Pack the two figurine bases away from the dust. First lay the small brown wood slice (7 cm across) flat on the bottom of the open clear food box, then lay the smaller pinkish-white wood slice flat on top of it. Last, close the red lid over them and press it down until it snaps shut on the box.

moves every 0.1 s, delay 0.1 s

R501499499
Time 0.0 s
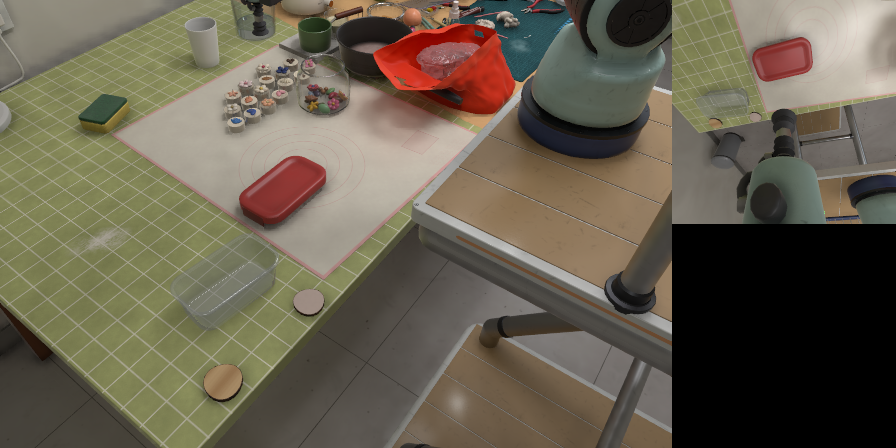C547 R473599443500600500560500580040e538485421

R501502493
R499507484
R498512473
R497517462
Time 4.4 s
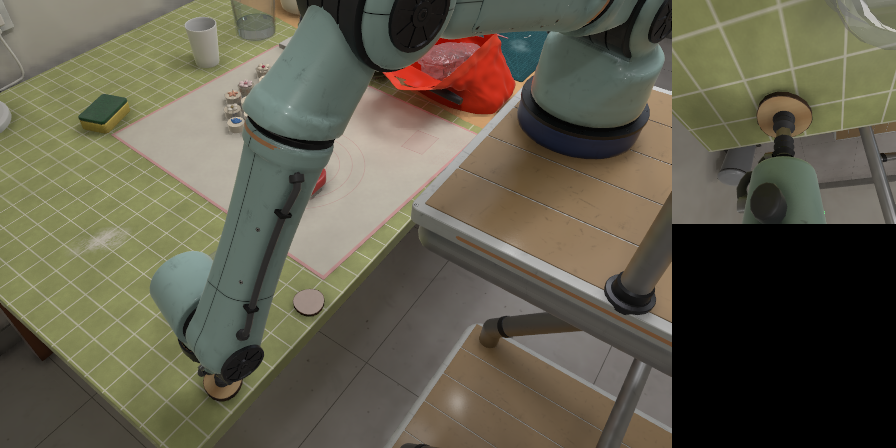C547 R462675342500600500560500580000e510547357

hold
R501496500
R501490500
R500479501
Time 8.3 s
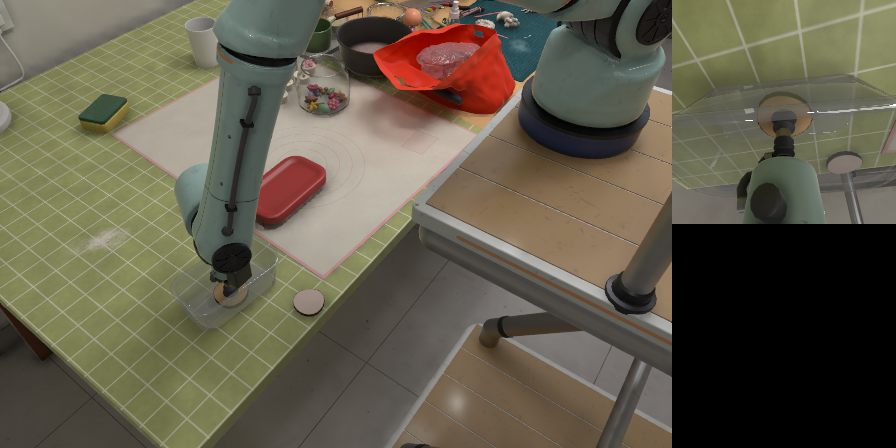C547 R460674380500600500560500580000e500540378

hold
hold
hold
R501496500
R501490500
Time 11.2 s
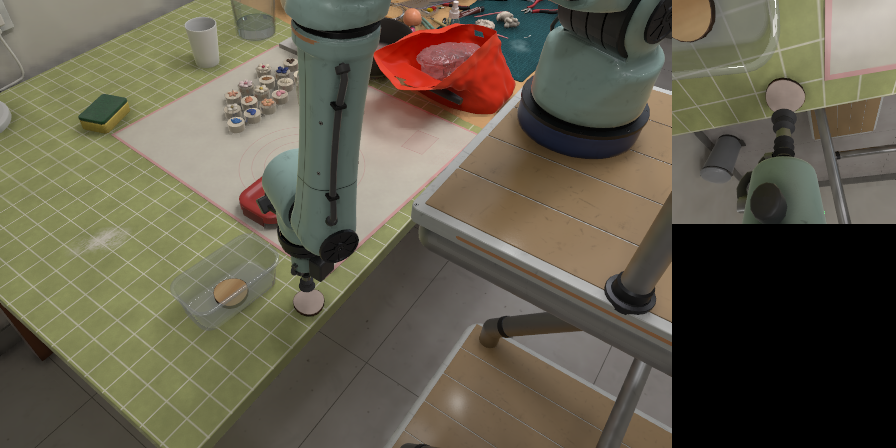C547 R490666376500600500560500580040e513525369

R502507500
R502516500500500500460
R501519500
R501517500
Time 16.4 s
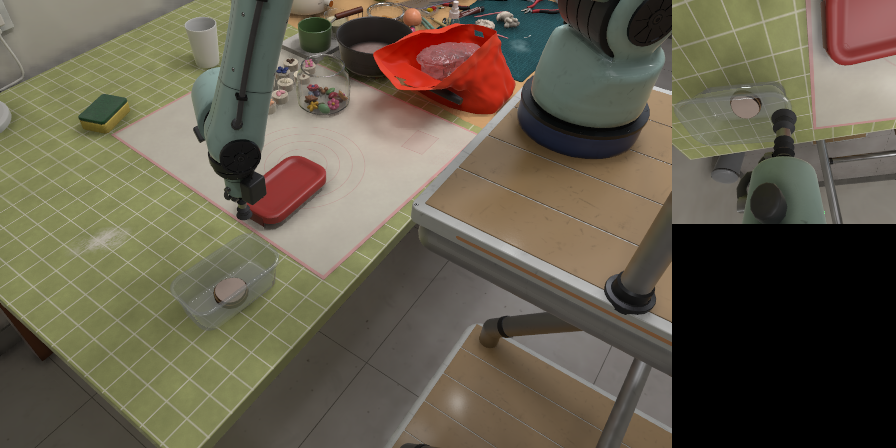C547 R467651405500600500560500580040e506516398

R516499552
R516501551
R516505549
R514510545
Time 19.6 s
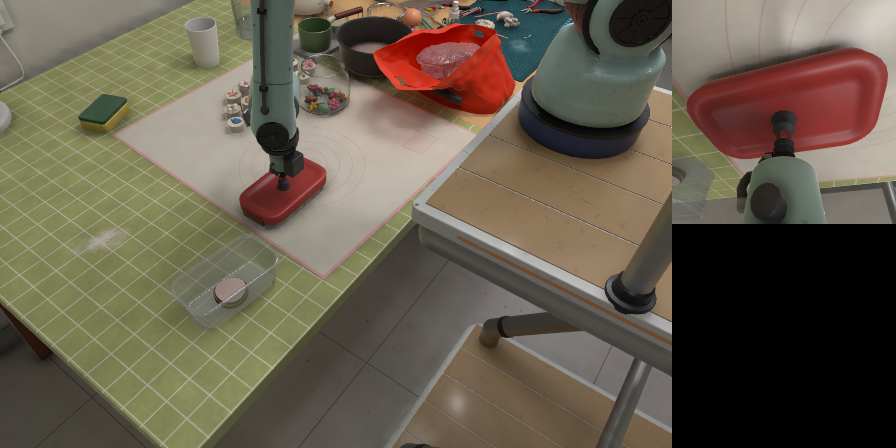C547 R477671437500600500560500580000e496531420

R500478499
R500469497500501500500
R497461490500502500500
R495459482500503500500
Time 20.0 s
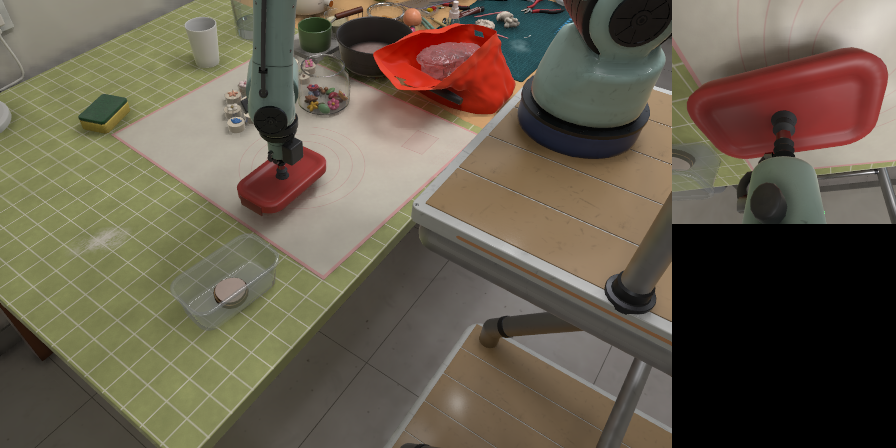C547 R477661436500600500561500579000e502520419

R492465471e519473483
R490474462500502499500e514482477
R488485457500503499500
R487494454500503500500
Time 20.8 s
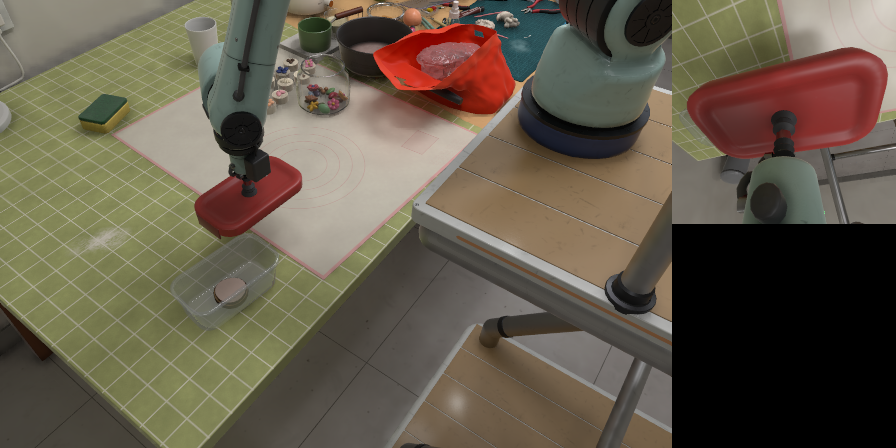C547 R466646401500600500567500574000e509514393

R487503455499502500500
R489506460500503500500
R492510471
R496512483500501501500
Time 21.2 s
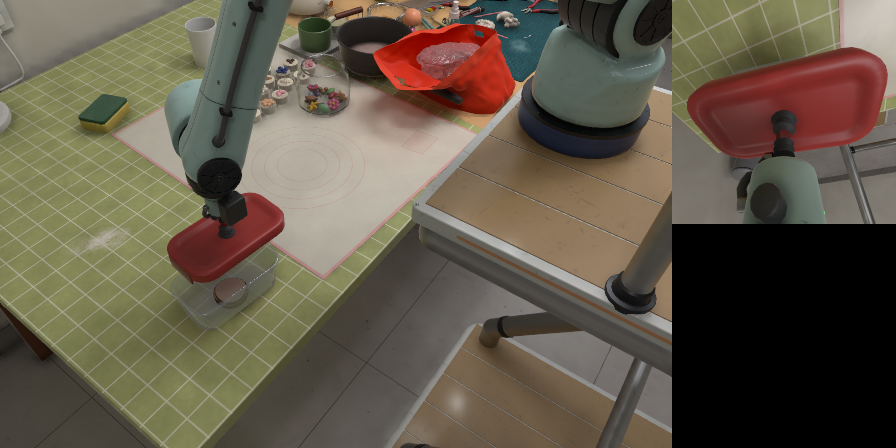C547 R460649382501600500570500572000e509520383

R498507493
hold
R501499500
hold
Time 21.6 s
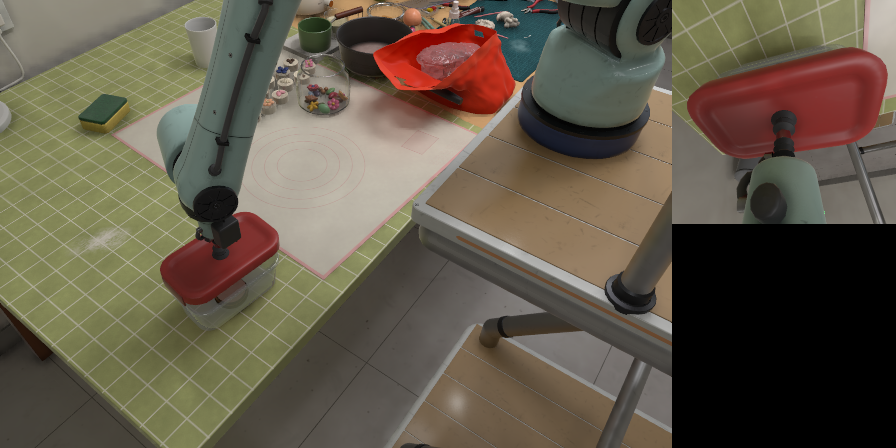C547 R459652379500600500570500571000e508522381

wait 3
R501499501
hold
R500499501
hold
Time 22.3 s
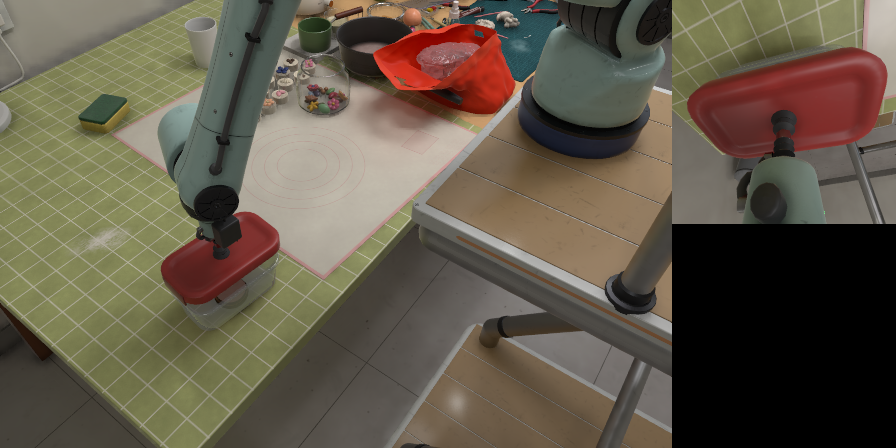C547 R459652380500600500570500571000e508522381

hold
R501507499
R501515499500501500500
R501514500
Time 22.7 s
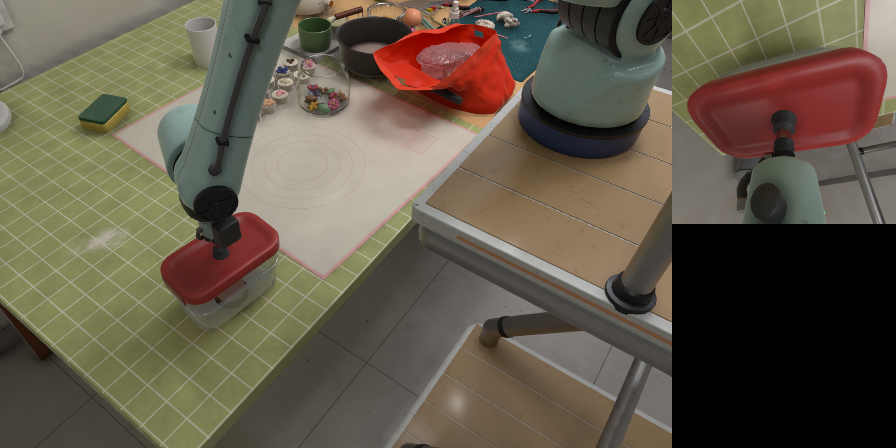C547 R459654380500600500570500571000e507525381

R501510500
R501508500
R501508500
R500507500
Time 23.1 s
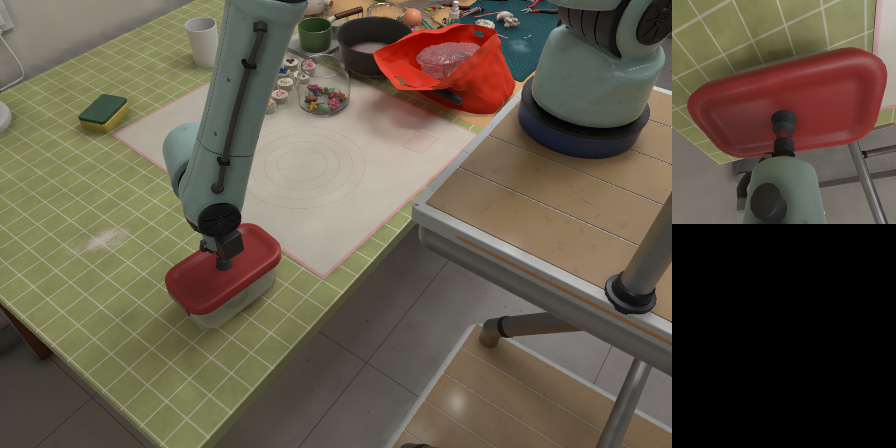C547 R459659380500600500571500571000e505528380

R500507500
R501504500
R501501500
hold
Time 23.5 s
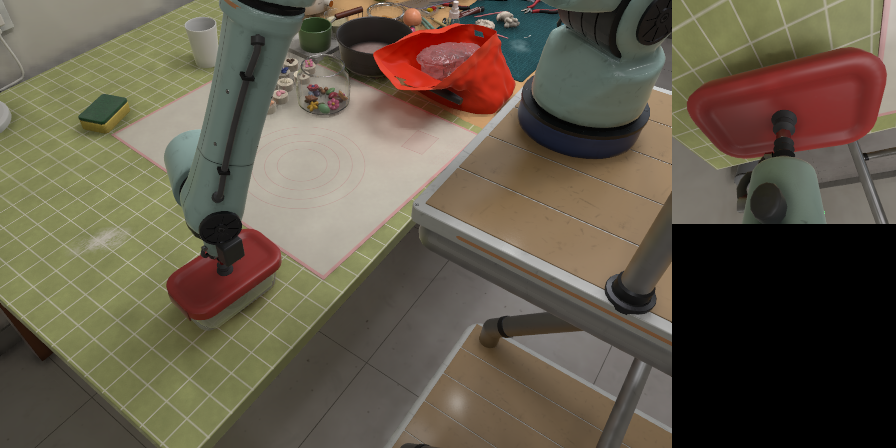C547 R459661380500600500571500571000e504529380

hold
R501505500
R501510500
R501513500
R501514500
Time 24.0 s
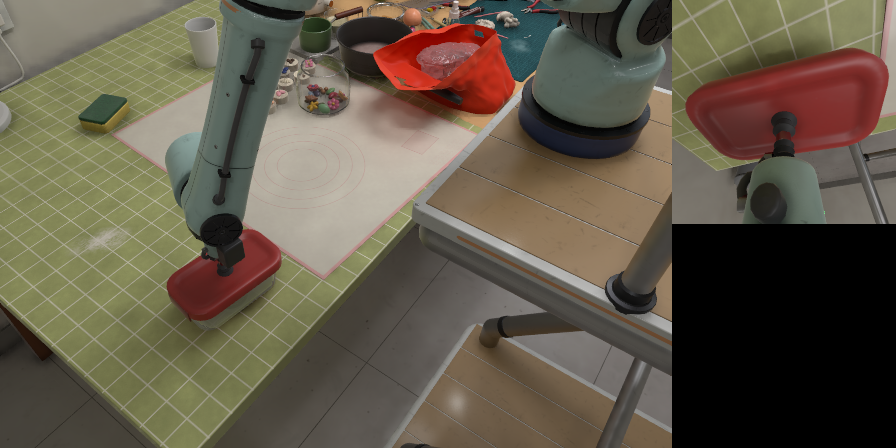C547 R459663380500600500571500571000e504531379

R501511500
R501509500
R501504500
R501499500
R501495500
R501492500
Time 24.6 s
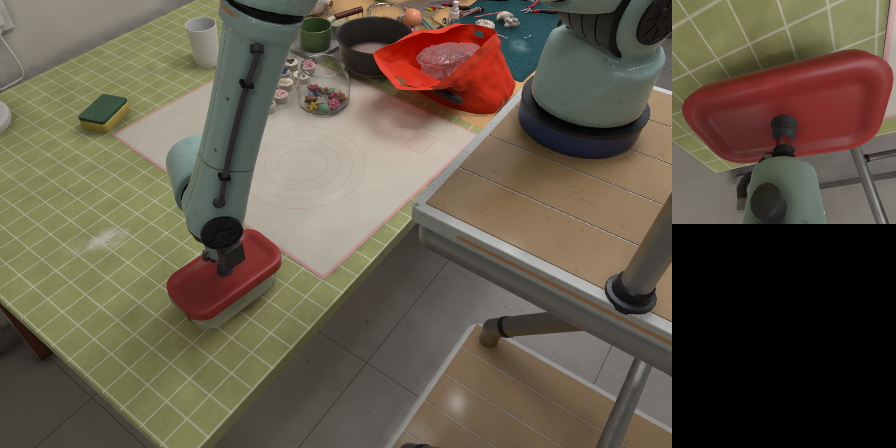C547 R459663380500600500571500571000e504531379

hold
hold
hold
R500502500
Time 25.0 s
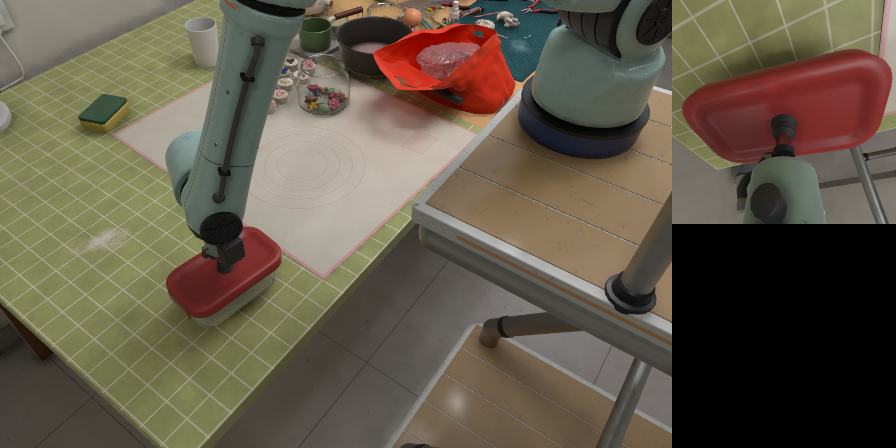C547 R459662380500600500571500571000e504530380

R500505500500500500530
hold
hold
hold
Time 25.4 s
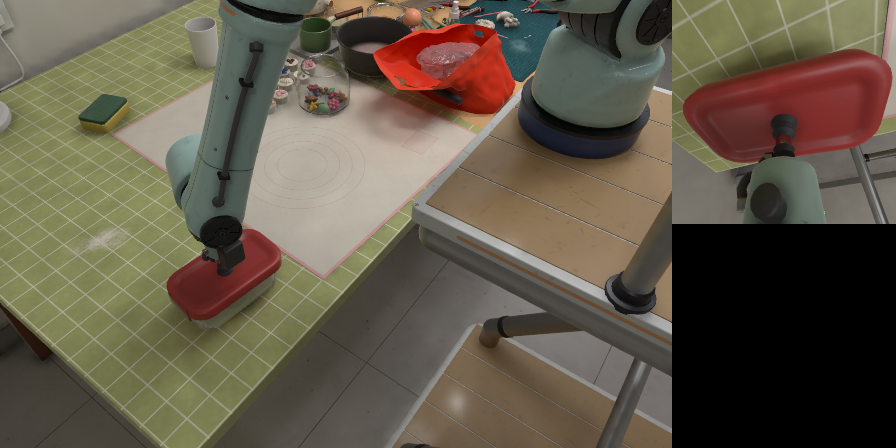C547 R459663380500600500571500571040e504531380

R501500500
hold
R501500500
R501495500
R501488500
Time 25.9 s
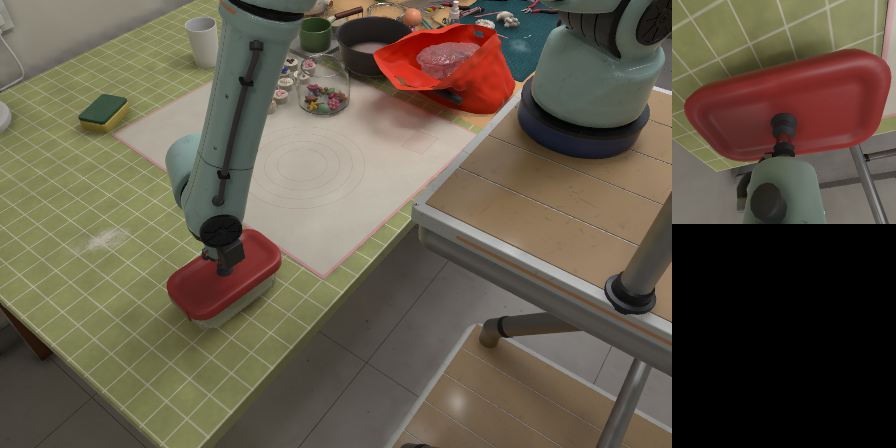C547 R459661380500600500571500571040e504530380

R501476500
R502465500
R502456500
R501453500
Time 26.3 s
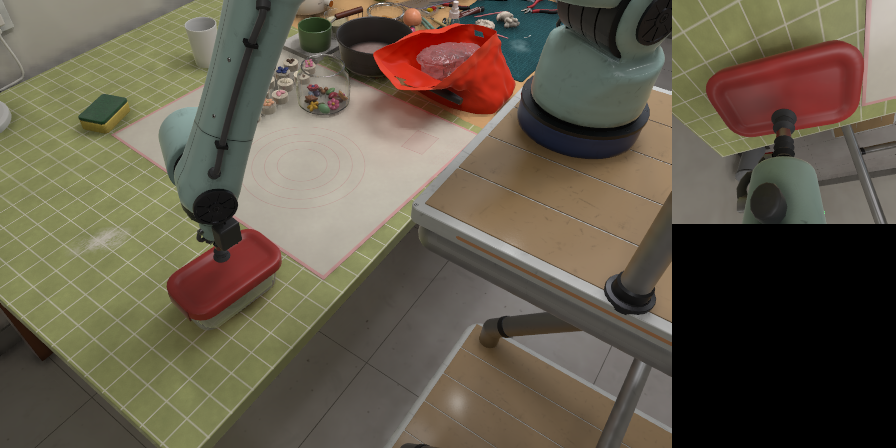C547 R459645380500600500571501571040e510519382

R501462500
R500473500
R500485500
hold
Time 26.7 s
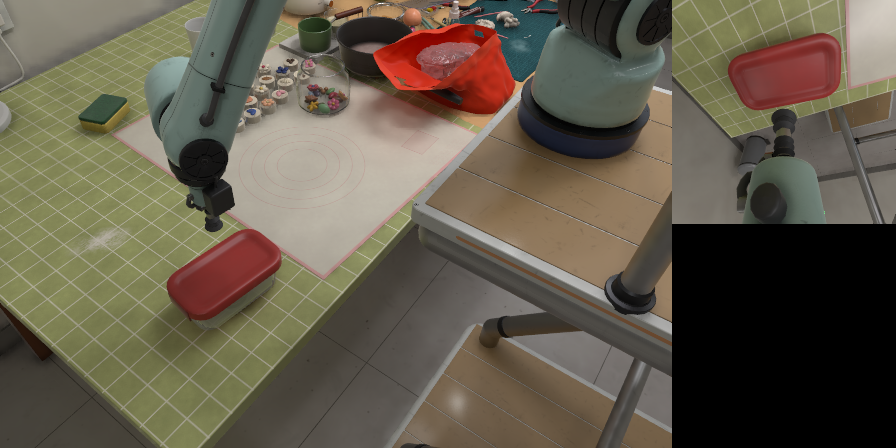C547 R459636380500600500571500571040e515511384

hold
hold
hold
hold
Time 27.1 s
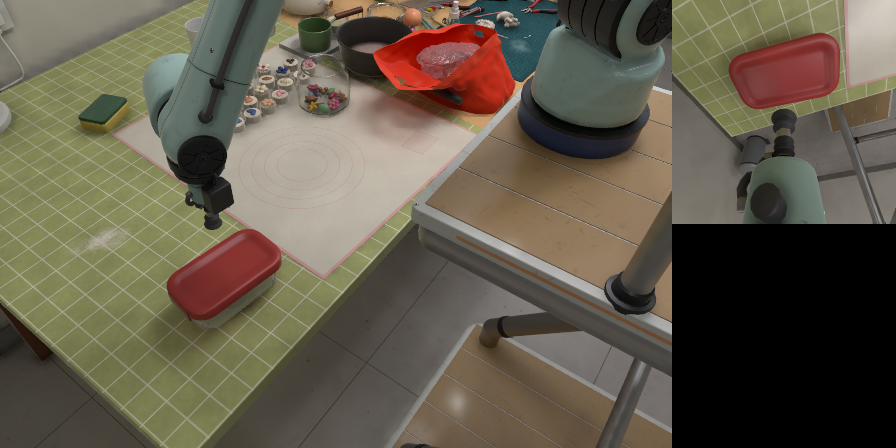C547 R459636380500600500571500571040e515511384

hold
hold
hold
hold
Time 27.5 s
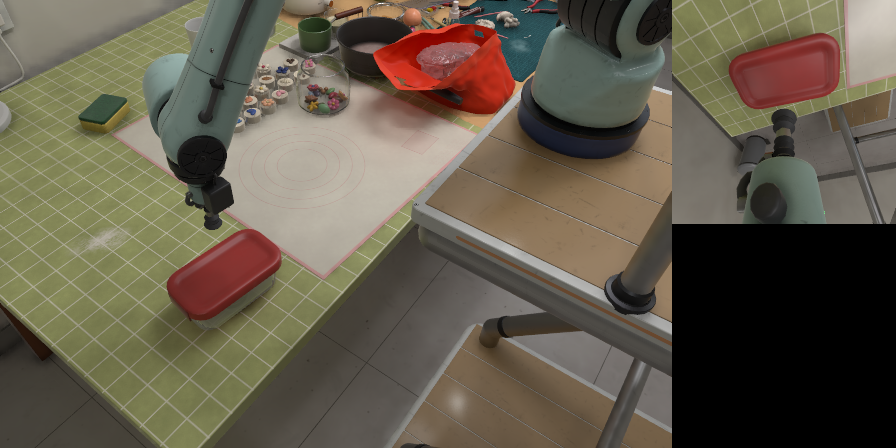C547 R459636380500600500571500571040e515511384

done
